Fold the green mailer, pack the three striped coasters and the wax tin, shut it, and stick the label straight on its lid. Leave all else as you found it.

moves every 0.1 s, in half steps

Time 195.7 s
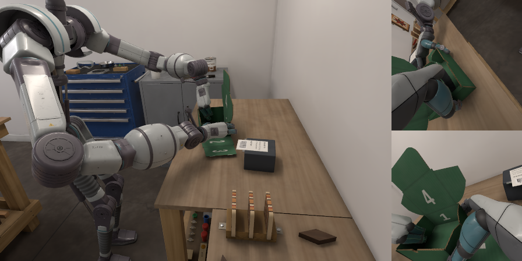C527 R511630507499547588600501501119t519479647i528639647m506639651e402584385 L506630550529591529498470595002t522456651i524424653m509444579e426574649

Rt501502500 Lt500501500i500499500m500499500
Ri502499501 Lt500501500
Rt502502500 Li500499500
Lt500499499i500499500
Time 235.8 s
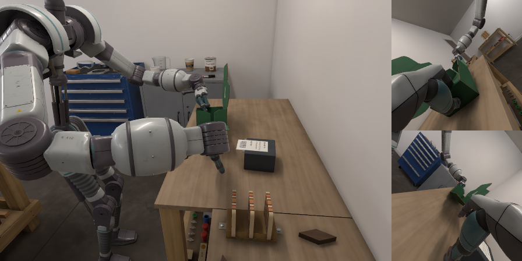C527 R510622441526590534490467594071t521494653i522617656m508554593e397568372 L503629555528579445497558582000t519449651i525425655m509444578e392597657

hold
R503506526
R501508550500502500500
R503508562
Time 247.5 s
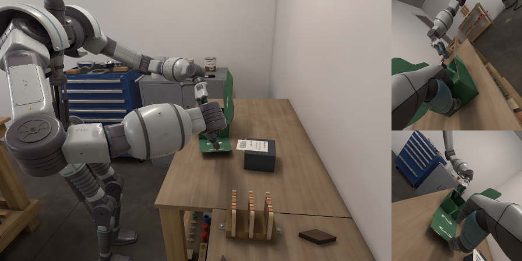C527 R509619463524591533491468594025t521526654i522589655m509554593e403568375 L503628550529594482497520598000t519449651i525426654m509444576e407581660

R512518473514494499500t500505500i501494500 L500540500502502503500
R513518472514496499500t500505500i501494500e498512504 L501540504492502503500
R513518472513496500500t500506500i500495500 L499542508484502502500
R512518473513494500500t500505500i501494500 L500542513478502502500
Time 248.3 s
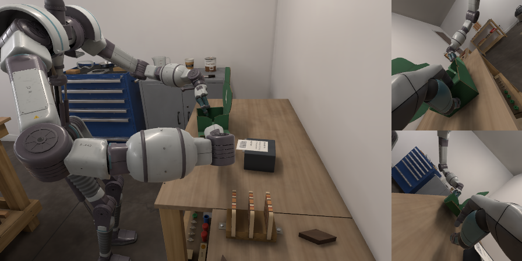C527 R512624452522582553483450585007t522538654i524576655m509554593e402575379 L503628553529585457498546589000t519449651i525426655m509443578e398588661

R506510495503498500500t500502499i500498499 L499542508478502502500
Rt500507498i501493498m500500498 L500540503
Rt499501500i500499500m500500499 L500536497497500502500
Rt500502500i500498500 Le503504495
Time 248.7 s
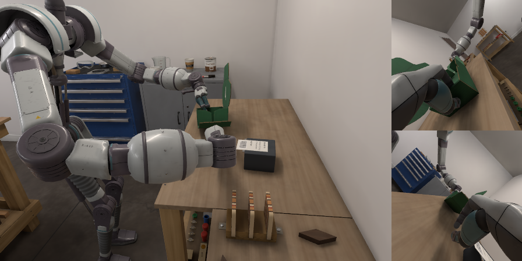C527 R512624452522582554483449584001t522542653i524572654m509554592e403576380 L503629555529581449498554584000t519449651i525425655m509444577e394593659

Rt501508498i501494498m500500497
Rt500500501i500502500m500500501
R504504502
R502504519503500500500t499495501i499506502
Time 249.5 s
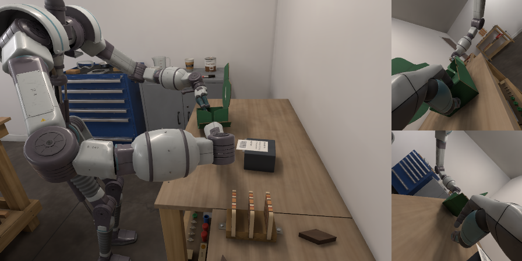C527 R511625462521579558482445582002t521541653i524575655m509554593e404579382 L503629554529581449498554584000t519449651i525425655m509444577e394592659

R503504549507498499500
R503506549507498499500
R503506552508496501500
R501506550507496502500
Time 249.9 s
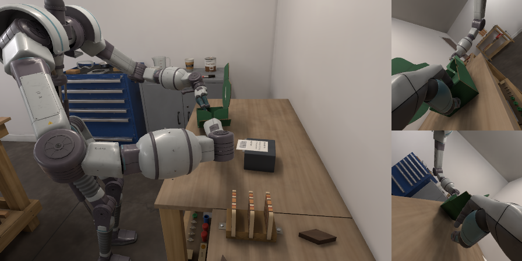C527 R511625474519575563480440578002t521541653i524575655m509554593e406583387 L503629554529581449498554584000t519449651i525425655m509444577e394592659

R503504546506498501500e510512515
R502504529500500500500 L500534490508502504500
R503504510496502501500 L500532487514502504500
R504504499493504501500 L500532484515500503500
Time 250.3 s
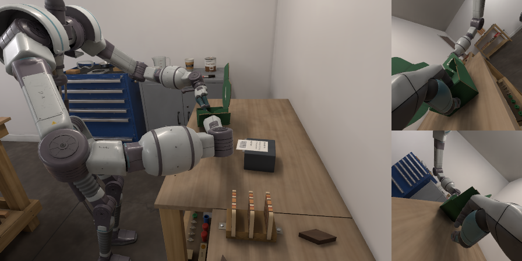C527 R511625479519576562481441578002t521541653i524575655m509554593e407584388 L503629554529583452498550586000t519449651i525425655m509444577e395591660

R503504498490504500500 L499532486517500502500
R503502500489504499500 L500532487517502502500
R502502503487502500500 L500534487517502505500
R502506506487504500500 L500534484517502505500
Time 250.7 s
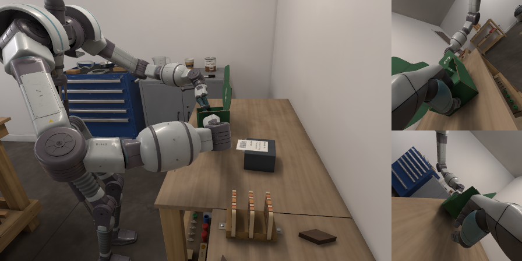C527 R511625479521581555482448583002t521541653i524575655m509554593e407581386 L503628553528587460497542591000t520449651i525425655m509444576e398587661

R504506505486504501500 L500534484518500503500
R502506509480506501500 L500534484522500503500
R502502516474506500500 L499536483525502503500
R501504524472508500500m499501501 L501536482528502503500
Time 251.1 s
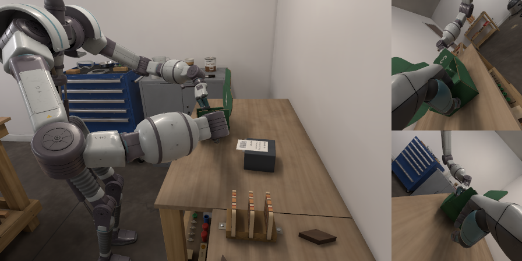C527 R510626481524588541486461591002t521541653i524575655m509554593e408577384 L503628551529592472497530595000t519449651i525426655m509444577e403583662

R501504527472508500500e521464491 L500538484528500503500
R502492532472508500500e527460492 L501538492519500505500
R502478534474508500500e530460496 L500540497
R503482526484504500500
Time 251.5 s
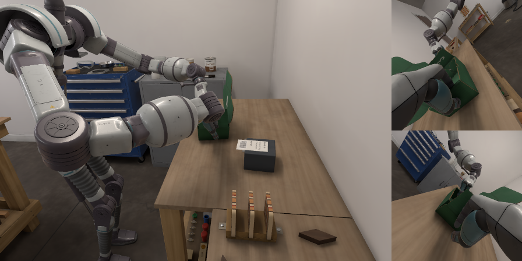C527 R510623487526594523491479597003t521541653i524575655m508555593e413569382 L503628550528594481497520598000t519449651i525426654m509444577e408580661

hold
R503504500498500501500m501500500
hold
R506502501
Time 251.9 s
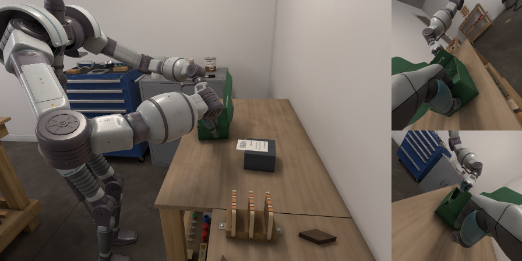C527 R510623487526594521491480598003t521541653i524575655m509555593e414568382 L503628550528594481497520598000t519450651i525426654m509444577e408580661

hold
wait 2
R507504502
Rm500499500
hold
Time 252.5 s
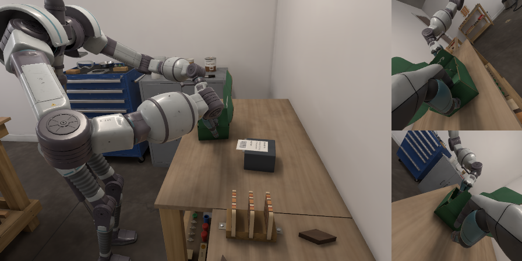C527 R510622487526594521491480598002t521541653i524575655m509554593e414568383 L503628550528594481497520598000t519449651i525426654m509444577e408580661

hold
R504496499t500496500i499505500
R503488495497502500500t500492501i499510500
R504482492496502501500t500489500i498515499m499501500
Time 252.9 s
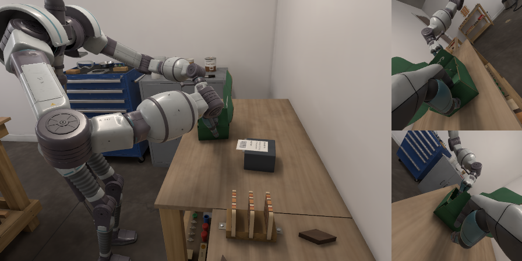C527 R510621487526594521491480598004t521540653i524576655m509554593e414567382 L503628550528594481497520598000t519449651i525426654m509444577e408580661

R504484492496502501500t500489500i498518499m500501500
R505484493t500489500i497519499
R503486495496502501500t500488500i498519499
R503484495t500488500i498518498
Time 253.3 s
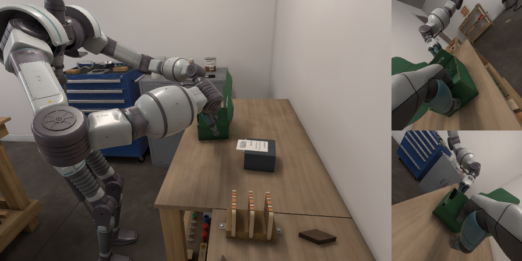C527 R510617485527595518493484598031t521525653i521599654m509555593e414565381 L503628550528594481497520598000t519449651i525426654m509444577e408580661

R503484495496502501500t500488500i499517498
R505484493t500488500i500516499
R503486495496502501500t500489500i501514499
R505488496496502501500i501509500
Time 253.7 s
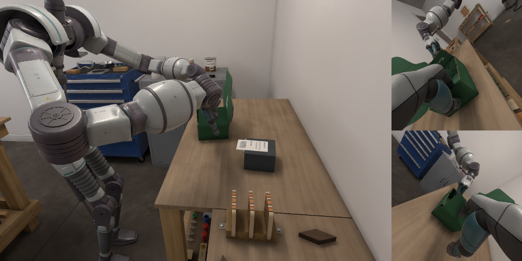C527 R509613483527595515494486599055t521510653i520618652m509555593e414562380 L503628550528594481497520598000t519449651i525426654m509444577e408580661

R504488499494500499500i501503501
R506488501494500499500i501499501
R504488502494502502500i501496502
R504488502494502502500i500494501
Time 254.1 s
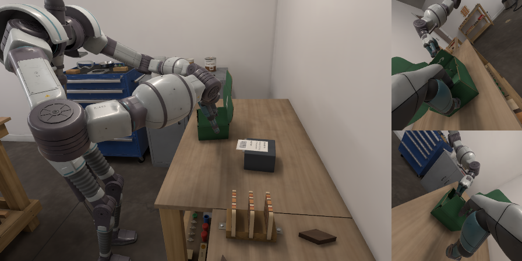C527 R509609483527596511495490599059t521507653i522618653m509555593e415560379 L503628550528594481497520598000t519449651i525426654m509444577e408580661

R504488502494502499500i500494501
R504488502494502499500i500494501
R504490502494502502500i500496501
R506490501494502502500i500497500
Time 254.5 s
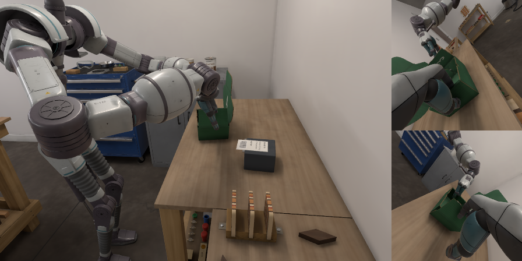C527 R509606483527596506496494600055t521506653i522610655m509555593e417558379 L503628550528594481497520598000t519449651i525426654m509444577e408580661

R506490501496502501500
R506494501497500500500i499499500e504488499
hold
R506504501
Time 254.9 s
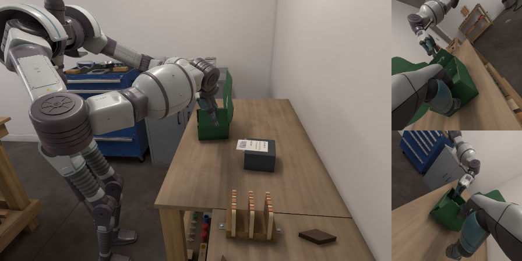C527 R509604483528596504497497600054t521507653i521608655m509555593e418556379 L503628550528594481497520598000t519449651i525426654m509444577e408580661

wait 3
Ri500501499
hold
hold
R503506500
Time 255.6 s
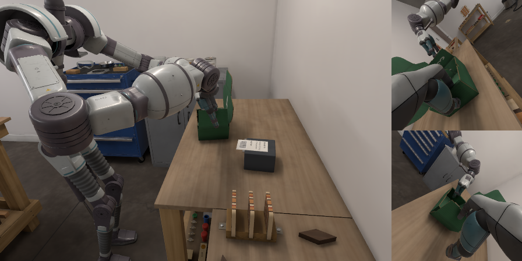C527 R509604483527596504497497600054t521507653i521608654m509555593e418556379 L503628550528594481497520598000t519449651i525426654m509444577e408580661

Ri501502500
hold
R506504501
R505504503t500502500i500498500
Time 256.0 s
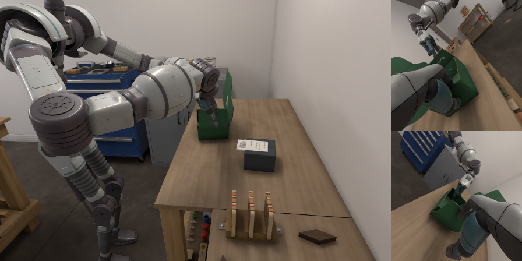C527 R509604483527596504497497600055t521507653i522610654m509555593e417556379 L503628550528594481497520598000t519449651i525426654m509444577e408580661

R499506524496502501500t500503500i500495500m500500499
R493508546t500507500i500491500m500500497
R494514551510502503500t501513500i501487500m500499496
R501520540527500502500t500501500i499501500m500500501
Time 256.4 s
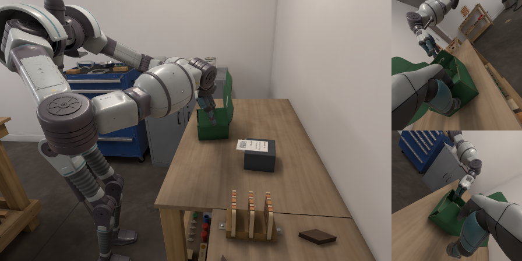C527 R507605490527596505498496600043t521513653i522600654m509555591e420558382 L503628550528594481497521598000t519449651i525426654m509444577e408580661

R504530527538500503500t500498500i499505500
R504534525541500503500t500498500i499506500
R506538526541500503500t500499500i500504500
R506540526538498503500t500502500i500499500e474556513
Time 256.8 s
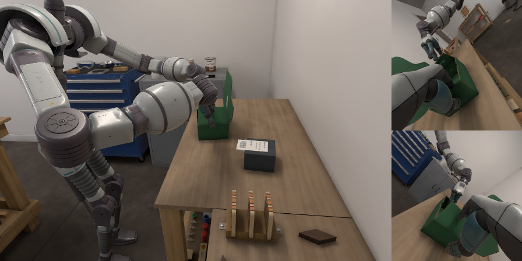C527 R507610497525592530498469595045t522513653i521603654m509555593e414568383 L503628550528594481497520598000t519449651i525426654m509444577e408580661

R507542525528498503500
R507538522520500502500t500506500i501494500m500500499
R507532518507500499500t500512499i501489500m500499496
R504524515497500500500t500513499i501487500
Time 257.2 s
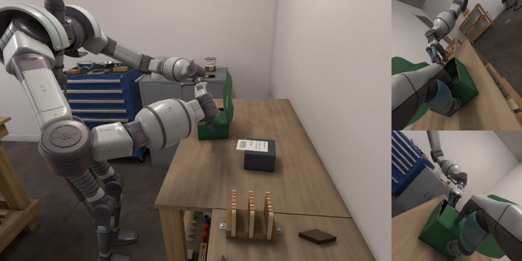C527 R507617502524587544498455589038t522518653i522599654m509555592e412577386 L503628550528594481497520598000t519449651i525426654m509444577e408580661

R504518512489502499500t501517498i502482498m500500496
R505520509484502500500t501514498i502484498m500500496
R503520510476500499500t501515498i502484497m500500496
R503516510468500498500t501512498i502487498m500500496
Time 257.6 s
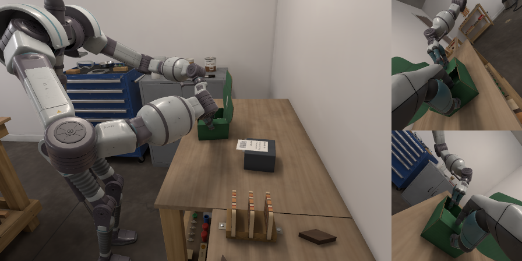C527 R507620504525591534498465594012t522535651i523582653m509554586e415574387 L503628550528594481497520598000t519450651i525426654m509444577e408580661

R503512508476500499500i501491499m500500496
R505510506t501506499i500497500m500500496
R505510503498500501500t501502500i500501500m500500496
Rt501500501i500503501
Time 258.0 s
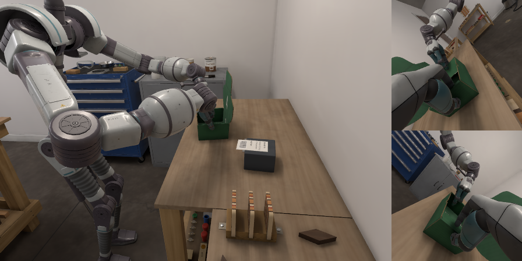C527 R507621504526593524498475597009t521536651i524578653m509554581e418571387 L503628550528594481497520598000t519450651i525426654m509444577e408580661

Rt501498501i499505501m500501498
Rt501498501i499505501m500501501
R504510505492500499500t500498501m500500503
R501514504479500499500t500498500i499502500m500500505
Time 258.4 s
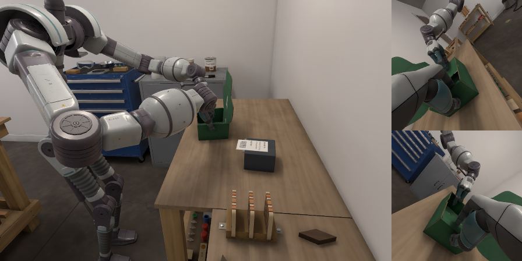C527 R507621504526594522498477597015t522533653i523584654m509555581e419570387 L503628550528594481497521598000t519450651i525426654m509444577e408580661

R501518504469500499500t500498500m500500505
R500520503466500499500i500501500m500500505
R500522503466500499500t500495501i500504501m500500504e536476520
R500524503467500501500i500505501
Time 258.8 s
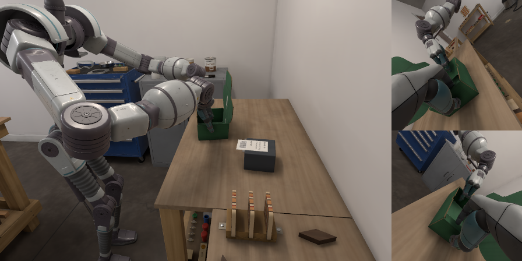C527 R506624504528596501498500600019t522531653i522586654m509554587e425566391 L503628550528594481497520598000t519449651i525426654m509444577e408580661

R506502501503500500500i500504501m500500503 L506504501500500500500
Rm500500505
Ri499501500
Ri499499500 Lt503486495
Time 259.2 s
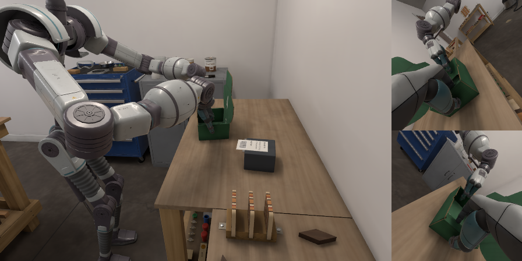C527 R507624504528596502497498600025t521527654i522592655m509554592e425566390 L504628550528594481497521598000t520450651i525426655m509444578e408580661

Ri499498500
Ri500497500 Li502517494
R496514501488500502500i500496499 L498514501501500502500t504480492i503523491
R493524501476500501500t500502499 L499524498502500503500t505474488i505529487
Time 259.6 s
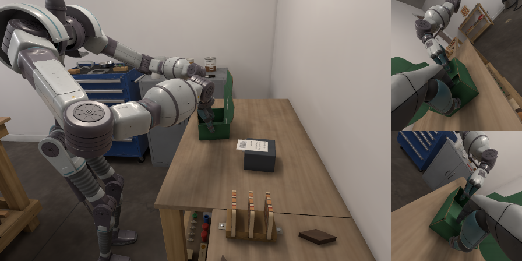C527 R507624504528596502498499600025t521527654i522592655m509554593e426565391 L504628550528594481497521598000t520450651i524426654m509444578e408580661

R492532506467500501500t500505499i501493499 L500534500t506471486i506532485
R493536508464498500500t500507499i501492499m500500498 L498544501504502505500
R498540507466498499500m500500497 L498546501
R502538503470498498500m500500496
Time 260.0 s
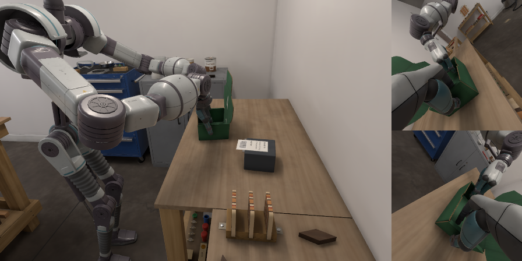C527 R505629504529593478497524597016t522533653i523585654m509554591e433564398 L504628550528594482497520598000t519449651i525427654m509443577e409580660

R504528502479500499500t500503500i500497500
Ri500497500m500500496
R506504498m500500496
Ri500498500m500500496
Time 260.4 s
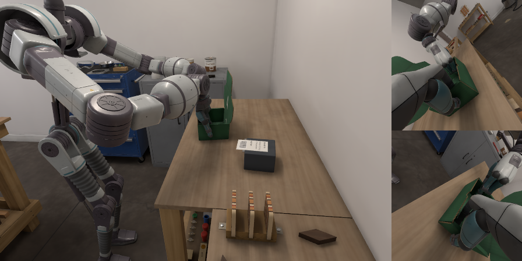C527 R504632504530591470497533594015t522534653i523584654m509555586e436565401 L504628550528594482497520598000t519449651i525427654m509443577e408580660

hold
Rt501506499i501494499
R508504497t501507498i501493498m500500501
R506504495i501492498
R506504495t500507498i501491498
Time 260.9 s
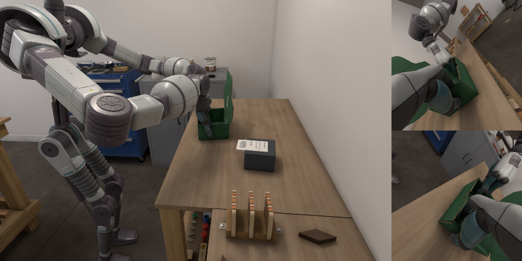C527 R504632504530591470497532595013t522536652i523584654m509555585e436565401 L504628550528594482497520598000t519449651i525427654m509443577e408580660

R506502495t500507498i501490498
R508502494t500508498i501489498
R507502492i502487497
Rt500509498i502486497
R507502492i502485497
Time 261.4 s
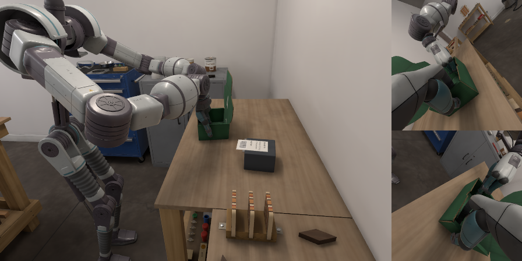C527 R504632504530591470496532595011t522538652i523584654m509555585e435565400 L504628550528594482497520598000t519449651i525427654m509443577e408580660

Rt501510497i503484496m500500499
R507504492i503483496
Rt501512497i503481495
Rt501512497
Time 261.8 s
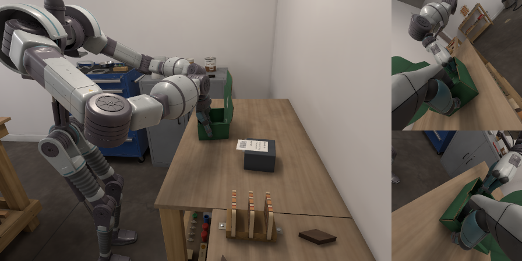C527 R504632503530591470497533594006t522541651i524580654m509555585e435564400 L504628550528594482497520598000t519449651i525427654m509443577e408580660

Rt501512497i502482495m500500499
Rt501513496i502483495
Rt502514496i503483495m500501498
Rt501516495m500501497
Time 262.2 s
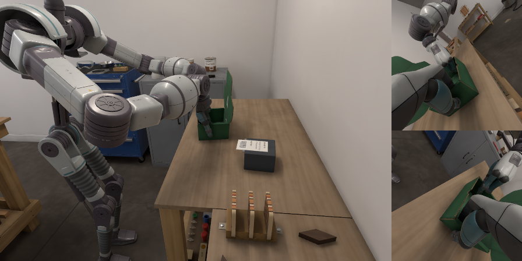C527 R504632502530590469497533594000t522544651i524572652m509555584e435564400 L504628550528594482497520598000t519449651i525427654m509443577e408580660

Rt502517495i502487496m500500497
Rt502519494i503485495m500500497
hold
Rt502520493i503483494m500500498
Rt502522492i502482492m500500498
Rt502524491i502480491 Lt506476490i505528488
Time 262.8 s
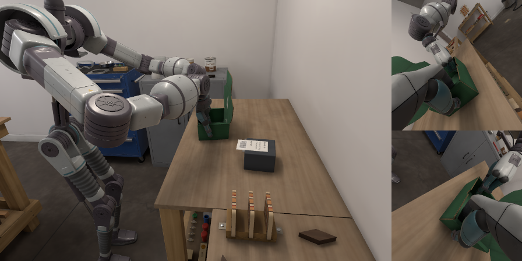C527 R504632502530590469497533594000t522545652i525570653m509556580e435564400 L504628550528594482497520598000t519449651i524427654m509443577e408580660

Ri503480492 L498530501t502490496i502512496m500500501
Rt502521493i503484494 L498512501t500501500i501500500
Rt502522492i503483493 L500506500
Rt503526490i504479491 L500506500i500499500
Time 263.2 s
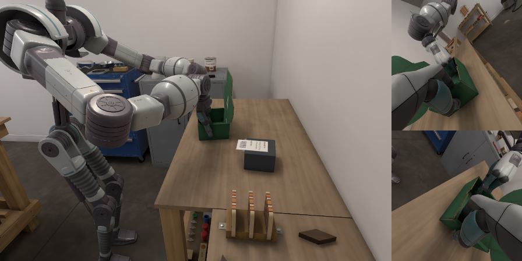C527 R505632502529591469497533594000t522544652i525570653m509556579e435564400 L504628550527595483497519598000t518451651i525425655m509443577e409580660

Rt503529488i504477489 Lt501500500
Ri504476489 Lt501502500i500498500
Rt502523492i501481492 Lt501509501i499494500m500500503
Rt498526490i496477490 Lt502518501i498489499m500504506
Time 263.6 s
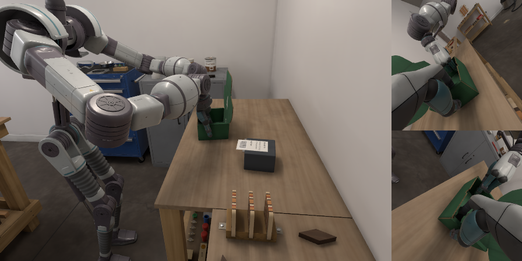C527 R505631503530590470497532595000t527545652i532570653m509556579e435564400 L504628550527595483497518598001t519454651i524422655m509443578e409580660

R499508498498498501500t499530487i498474487 Lt502518502i498487500m499502512
R500506500 Li499492500m499501509
Rt502524491i502480492m500500499 Lt501505501i500498501m499499514
Rt504526490i504478491 L499510498i500502500m500499513
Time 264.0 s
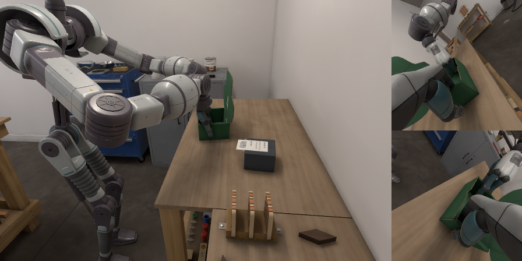C527 R505632502530590470496533594000t522545652i525570653m509557578e435564400 L504627550527595483497519598022t521471653i523411655m508447589e409579660

Rt505530488i505475489m500499500 L500494497
Rt505532486i505474487 L502476493503500500500i500501500m500497510
L505456491m499497506
L505442491502502499500t500501500i500499500m500500501
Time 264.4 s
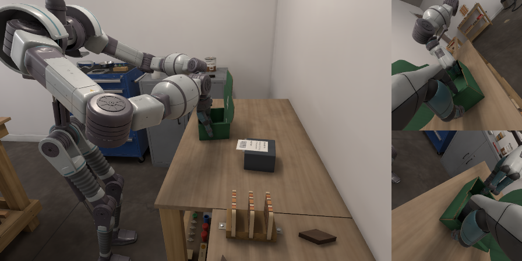C527 R505632503530591470496533594000t523545652i525570653m509556578e435564400 L505621549527595484497518598022t521471653i523412655m508445600e411578660

Rt504527489i503478490 L502436486496502498500t500503500i499497500m500502496e515478503
Rt503522492i502483493 L501434476489500499500t500501500i499500500
Rt504524491i503482493 L507456467490500500500t500504500i499497500m500501497
L516486459494502502500t500501500i500499500m500500497
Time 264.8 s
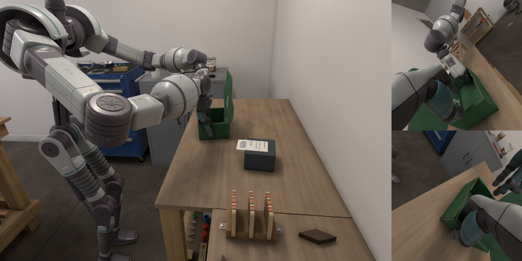C527 R505632503530590470496533594000t523545652i525570653m509556578e435564400 L506608543528594479498523597025t521474653i522410655m508446597e414575660

Rt504522492i503483493 L522506454498504504500t500504500i499496500
L521508453499504506500t501500500i500499500m500500498
Rt504525490i503480491 L519508454499504506500t500503500i499497500m500500498
Rt505529488i505477490 L521506455498504504500t500501500i500500499
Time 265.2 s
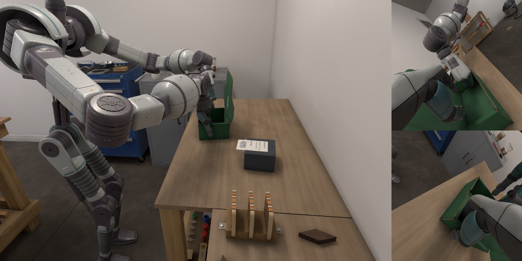C527 R505632503530591470496533594000t523545652i525570653m509556578e435564400 L510609534524594477501524597029t521476653i522408655m509446594e421577651

Rt505532486i505474488 L521506455498504504500t500504500i500497500
Ri503473487 L522506454t500501500i500499500
Ri495472486 L521506453500502503500t500503500i500496500
Ri501473487 L522506454498504504500t500501500i500499500
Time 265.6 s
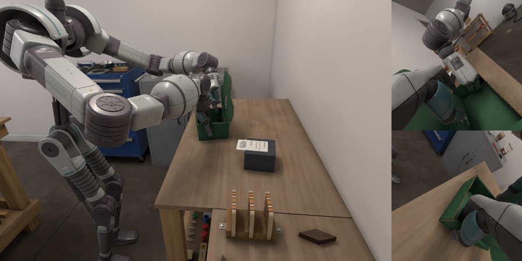C527 R505632503530591470496533594000t523545652i526570653m509556578e435564400 L514610524521595476502524597032t521478653i522405655m509446593e428579642

L521510455498504504500t500504500i500496500e532500459
L522518457500504503500t500501500i500499500
L515530468500502503500t500504500i499496500
L506544482t500506500i499494500
